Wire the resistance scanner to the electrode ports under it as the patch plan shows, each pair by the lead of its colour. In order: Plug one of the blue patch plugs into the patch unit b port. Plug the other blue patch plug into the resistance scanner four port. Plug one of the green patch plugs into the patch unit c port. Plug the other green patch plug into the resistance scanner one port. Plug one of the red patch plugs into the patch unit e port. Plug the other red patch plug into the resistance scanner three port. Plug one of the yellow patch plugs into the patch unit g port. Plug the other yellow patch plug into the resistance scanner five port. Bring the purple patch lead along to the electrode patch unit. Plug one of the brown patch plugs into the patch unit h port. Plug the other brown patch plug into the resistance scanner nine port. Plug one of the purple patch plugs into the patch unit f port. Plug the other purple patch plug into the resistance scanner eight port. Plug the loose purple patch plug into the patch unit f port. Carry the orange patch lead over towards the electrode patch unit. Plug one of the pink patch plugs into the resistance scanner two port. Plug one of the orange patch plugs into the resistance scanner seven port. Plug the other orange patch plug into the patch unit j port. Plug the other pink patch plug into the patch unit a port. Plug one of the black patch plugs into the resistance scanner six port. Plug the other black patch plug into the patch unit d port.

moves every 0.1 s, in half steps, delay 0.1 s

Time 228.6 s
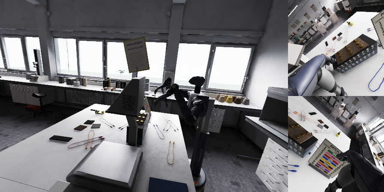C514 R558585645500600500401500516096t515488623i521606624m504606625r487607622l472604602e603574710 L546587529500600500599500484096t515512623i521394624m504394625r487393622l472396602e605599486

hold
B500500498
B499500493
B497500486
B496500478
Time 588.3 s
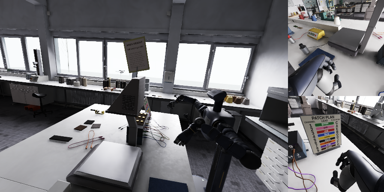C514 R593629625465588467447510584007t518531606i518563608m507543574r490540566l479539559e689608660 L567629447475588541574490566007t517468607i518437608m506456574r490460566l478461559e650610386

B500500486
B500500481
B501500476
L498500502 B501500471
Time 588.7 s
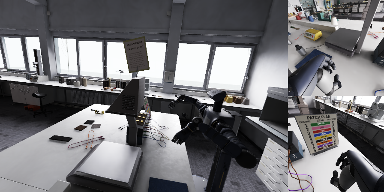C514 R598629629464588469451510587007t518531606i518563608m507543574r490540566l479539559e694608660 L564629452477588542577490563007t517468607i518437608m506456574r490460566l478461559e645610388

B501500465
R500500502 B501500461
B501500456
R502500501 B501500452
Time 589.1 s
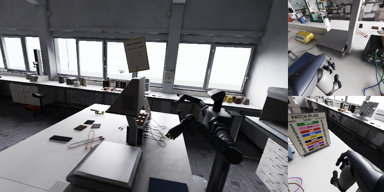C514 R610629639460588473461510591007t518531606i518563608m507543574r490540566l479539559e708608660 L557629467482588544584490554007t517468607i518437608m506456574r490460566l478461559e631610394

B501500447
L501500502 B501500443
B501500439
B501500435
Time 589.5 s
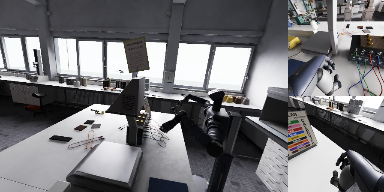C514 R630629652457588480476510597007t518531606i518563608m507543574r490540566l479539559e730609656 L550629491490588547591490540007t517468607i518437608m506456574r490460566l478461559e612610405

B501500432
R503500501 B501500429
B502500426
B502500423
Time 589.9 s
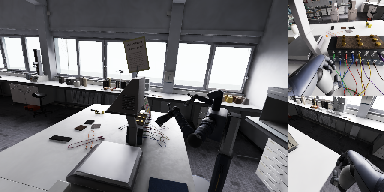C514 R659629662453588489497510599007t518531606i518563608m507543574r490540566l479539559e757609646 L546629522500588548598490520007t517468607i518437608m506456574r490460566l478461559e589610424

B502500421
B502500419
B502500417
B501500416
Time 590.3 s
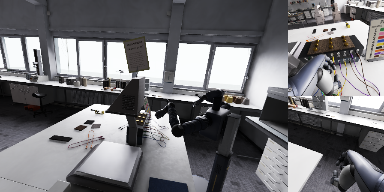C514 R694629667452588501521510597007t518531606i518563608m507543574r490540566l479539559e784609627 L550629557511588547599490495007t517468607i518437608m506456574r490460566l478461559e569610452

B501500415
B502500414
L502500501 B502500413
B502500413
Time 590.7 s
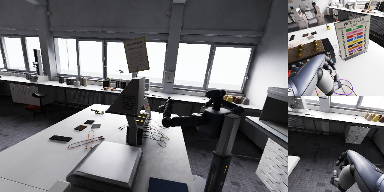C514 R731629662454588513545510588007t518531606i518563608m507543574r490540566l479539559e808609601 L564629593523588542595490470007t517468607i518437608m506456574r490460566l478461559e555610487

L500500500 B502500414
B502500415
B502500416
B501500418
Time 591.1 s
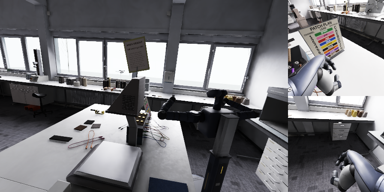C514 R766629648459588525567511574007t518531606i518563608m507543574r490540566l479539559e824609569 L587629625533588535584490447007t517468607i518437608m506456574r490460566l478461559e551610524

B501500420
B502500422
B502500424
B502500426
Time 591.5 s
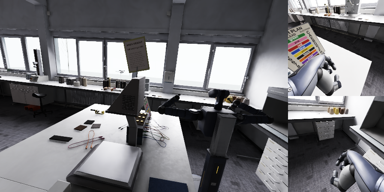C514 R793629627466588534582510556007t518531606i518563608m507543574r490540566l479539559e831609536 L614629647540588526569490428007t517468607i518437608m506456574r490460566l478461559e555610559

B501500429
B501500433
B501500437
B502500441
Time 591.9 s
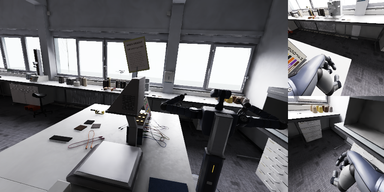C514 R813629604474588540592510537007t518531606i518563608m507543574r490540566l479539559e831609506 L643629661545588517552490415007t517468607i518437608m506456574r490460566l478461559e566610588

L498500501 B502500445
R499500503 L498500501 B501500449
B501500453
B501500458
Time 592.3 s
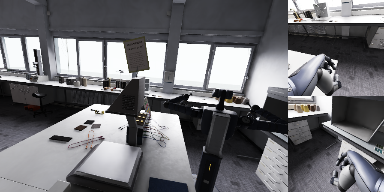C514 R825629584481588544597510521007t518531606i518563608m507543574r490540566l479539559e826609483 L666629668547588509537490408007t517468607i518437608m506456574r490460566l478461559e579610609

B501500463
B500500469
L498500501 B500500474
R498498501 L497500499 B501500479
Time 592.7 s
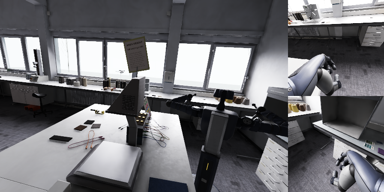C514 R831629569486588546599510511007t518531606i518563608m507543574r490540566l479539559e821609468 L681629670548588504527490404007t517468607i518437608m506456574r490460566l478461559e590610621

B501500483
R500500503 L498500501 B500500489
B500500494
B501500499
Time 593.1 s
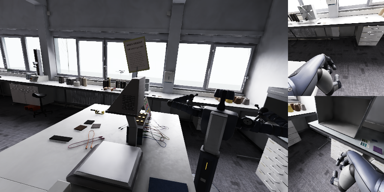C514 R833629563488588546599510506007t518531606i518563608m507543574r490540566l479539559e818608462 L688629671548588502523490403007t517468607i518437608m506456574r490460566l478461559e595610627

B503500502
B507500505
B511500508
B514500510
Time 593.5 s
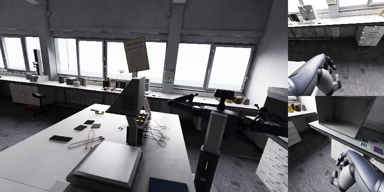C514 R833629566488588546599510507007t518531606i518563608m507543574r490540566l479539559e819608463 L688629672548588503524490403007t517468607i518437608m506456574r490460566l478461559e596610627

L501502502 B517500511
B520500513
B524500515
B527500517
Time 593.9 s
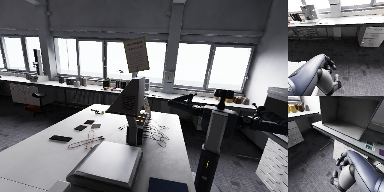C514 R836629577486588546599510511007t518531606i518563608m507543574r490540566l479539559e825608474 L687629678548588504527490404007t517468607i518437608m506456574r490460566l478461559e596610630

B530500519
B533501522
R499500503 B537501524
L498500501 B540501524
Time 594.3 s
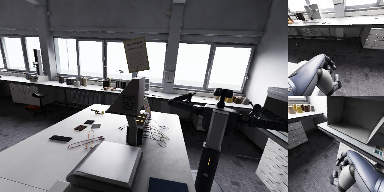C514 R841629598483588545598510517007t518531606i518563608m507543574r490540566l479539559e835608492 L685629689547588507533490406007t517468607i518437608m506456574r490460566l478461559e598610635

B542501525
B545501528
B548501530
B551501532
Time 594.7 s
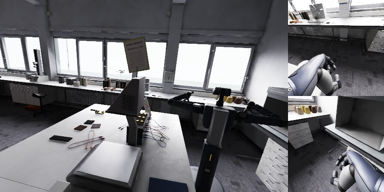C514 R845629625480588543596510525007t518531606i518563608m507543574r490540566l479539559e848608519 L683629703547588511540490409007t517468607i518437608m506456574r490460566l478461559e600610642

B553502534
B556502536
B558502536
B560502536
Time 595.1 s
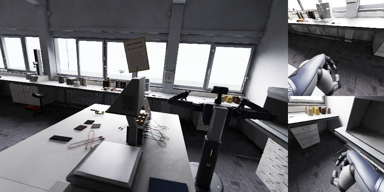C514 R846629661475588541593510535007t518531606i518563608m507543574r490540566l479539559e860608554 L677629721545588516550490414007t517468607i518437608m506456574r490460566l478461559e601610651

B562502539
B564503540
R499500502 B566503541
B567503541
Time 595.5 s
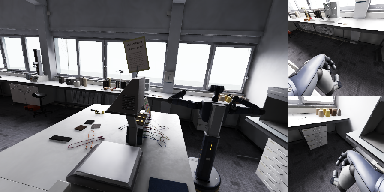C514 R844629701470588538588510546007t518531606i518563608m507543574r490540566l479539559e870608597 L668629741543588521560490421007t517468607i518437608m506456574r490460566l478461559e601610662

B569503542
B571503544
L498500500 B572503544
B572503545
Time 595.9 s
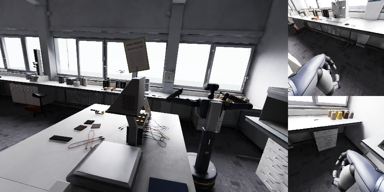C514 R835629746465588533582510557007t518531606i518563608m507543574r490540566l479539559e875608645 L656629762540588527570490429007t517468607i518437608m506456574r490460566l478461559e600610674

B573503546
B575503546
B576504547
B576504548
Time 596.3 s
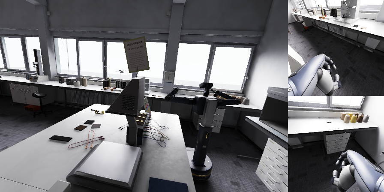C514 R820629791461588528573510568007t518531606i518563608m507543574r490540566l479539559e874608697 L640629782535588532579490440007t517468607i518437608m506456574r490460566l478461559e597610687

B576504546
B576503545
L498500498 B576504546
B576504548
